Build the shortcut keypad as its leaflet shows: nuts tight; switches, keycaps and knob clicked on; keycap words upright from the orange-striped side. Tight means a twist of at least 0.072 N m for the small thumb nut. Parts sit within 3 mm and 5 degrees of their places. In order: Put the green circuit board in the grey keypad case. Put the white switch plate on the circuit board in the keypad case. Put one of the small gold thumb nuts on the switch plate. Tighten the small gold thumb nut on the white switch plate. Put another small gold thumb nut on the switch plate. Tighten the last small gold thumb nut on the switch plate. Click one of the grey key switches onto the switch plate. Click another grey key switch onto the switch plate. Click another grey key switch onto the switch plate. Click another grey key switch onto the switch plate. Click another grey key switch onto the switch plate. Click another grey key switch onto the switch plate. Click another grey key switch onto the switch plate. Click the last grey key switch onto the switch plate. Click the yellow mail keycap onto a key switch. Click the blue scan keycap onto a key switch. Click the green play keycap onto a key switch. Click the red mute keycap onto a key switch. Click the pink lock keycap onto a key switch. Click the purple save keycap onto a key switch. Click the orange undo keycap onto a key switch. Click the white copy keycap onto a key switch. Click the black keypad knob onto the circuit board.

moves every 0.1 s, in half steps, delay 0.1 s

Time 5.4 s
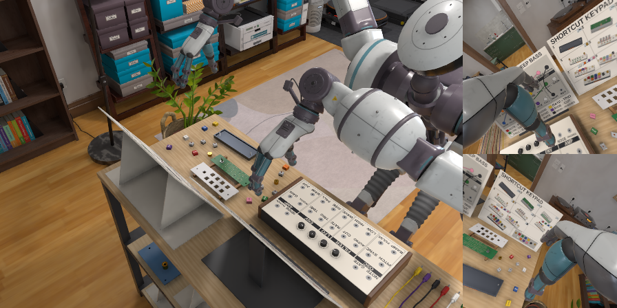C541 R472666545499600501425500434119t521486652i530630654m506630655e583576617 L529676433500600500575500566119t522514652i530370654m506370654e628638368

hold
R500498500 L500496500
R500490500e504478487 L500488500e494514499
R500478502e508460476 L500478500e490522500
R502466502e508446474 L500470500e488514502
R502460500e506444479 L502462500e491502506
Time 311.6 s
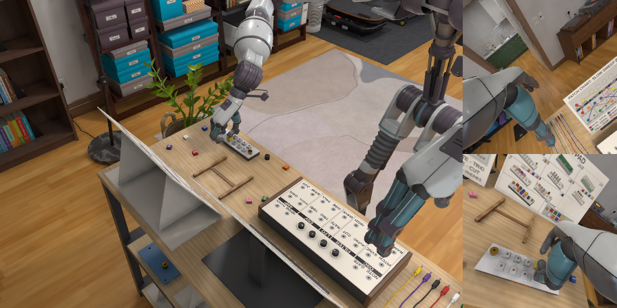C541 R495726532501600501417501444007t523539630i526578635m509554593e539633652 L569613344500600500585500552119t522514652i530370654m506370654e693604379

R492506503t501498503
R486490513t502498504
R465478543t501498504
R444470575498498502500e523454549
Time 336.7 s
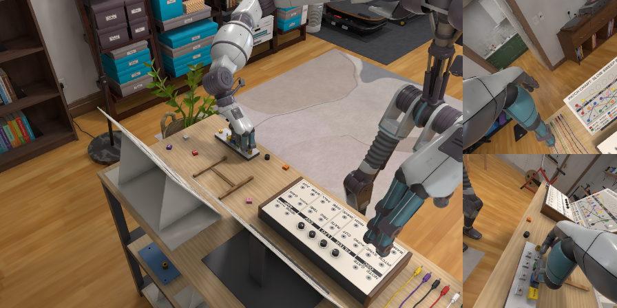C541 R509725520500600501555500417006t524539632i526577636m509554592e529632635 L569613344500600500585500552119t522514652i530370654m506370654e694604379

R502504500500488498500
R502504500500486498500t499498502
R502506502500486500500t499498502
hold
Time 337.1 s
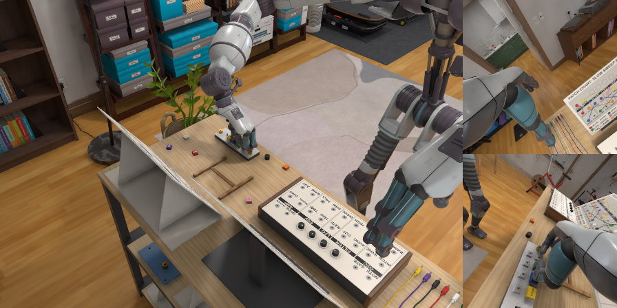C541 R510725520500600500563500422006t524539633i526577636m509554592e529633633 L569613344500600500585500552119t522514652i530370654m506370654e694604379

hold
Rt500498502
hold
Rt500497503
hold
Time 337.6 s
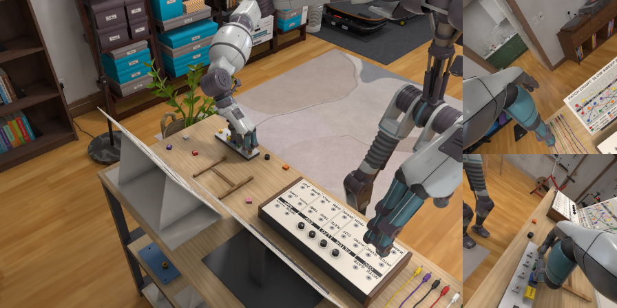C541 R510725520500600501565501424006t524539633i526577636m509554592e529633633 L569613344500600500585500552119t522514652i530370654m506370654e694604379

R498504500
R494496501e496492501
R491488504
R479484508
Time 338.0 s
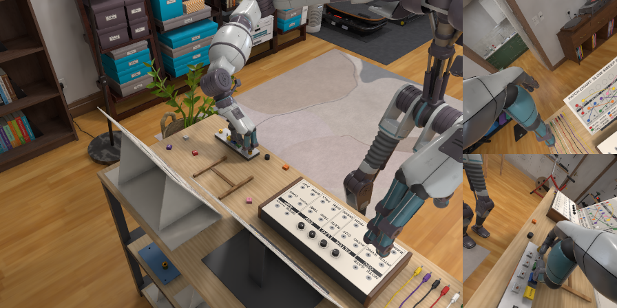C541 R510725520500600501565501424007t524539634i526577636m509554592e529632633 L569613344500600500585500552119t522514652i530370654m506370654e694604379

R473484509500502498500t500500499
R473488509t500501498
R479494508t500502498
hold
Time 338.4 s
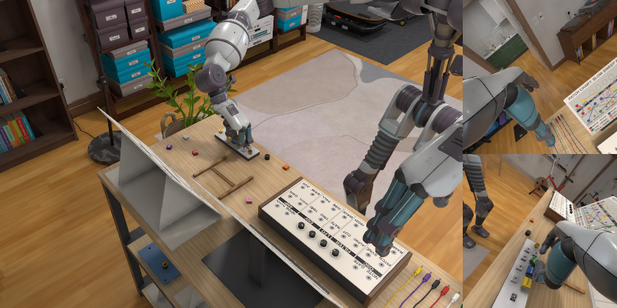C541 R505722522501600500564500423008t524537634i526577636m509554592e528631633 L569613344500600500585500552119t522514652i530370654m506370654e693604379

hold
R500500500
R500500500
hold
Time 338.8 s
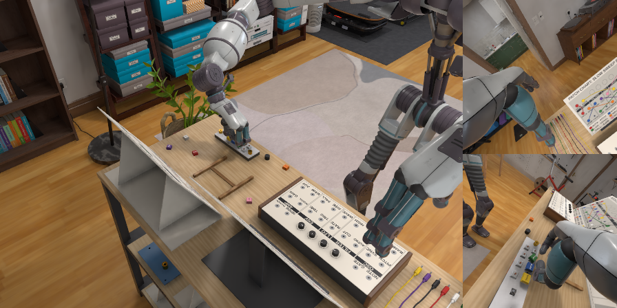C541 R503722522501600500564500423007t524539633i526577636m509554592e528631633 L569613344500600500585500552119t522514652i530370654m506370654e693604379

hold
R509502496
R519502493
R527502491
R527504491
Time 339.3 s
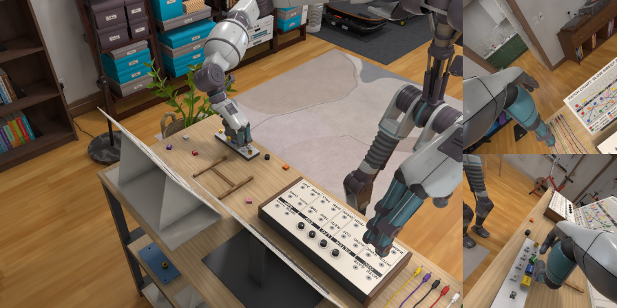C541 R505722522501600501564500423007t524539633i526577636m509554592e528631633 L569613344500600500585500552119t522514652i530370654m506370654e693604379

R521512492500502500500
R511520496
R506520499
R502516500
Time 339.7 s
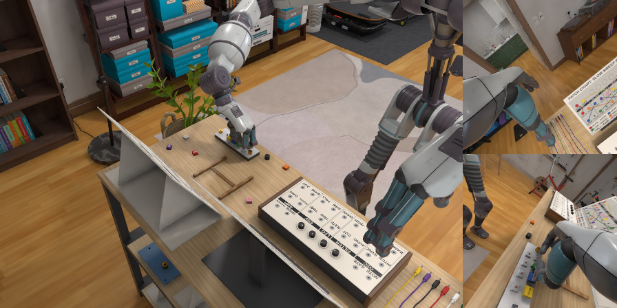C541 R509724520500600501563500422007t524539633i526577636m509554592e529633633 L569613344500600500585500552119t522514652i530370654m506370654e693604379

R500508500e500498498
R500506500500498500500e497496496
R500506502498490500500
R502506502500480500500
